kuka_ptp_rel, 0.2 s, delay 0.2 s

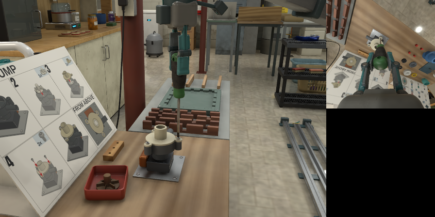R joints -28 106 202 202 0 -107 -5, 784 383 261, 0 0 -100, -53 85 0, 32. Torso joints 514. Base. Camera 678 1035 407, 20 -92 -35, -98 -21 0

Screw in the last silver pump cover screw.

PTP_REL {A1 0.12, A2 0.02, A3 -0.5, A4 -0.5, A5 0.33, A6 0.20, A7 25.57}
GRIP(0.3)
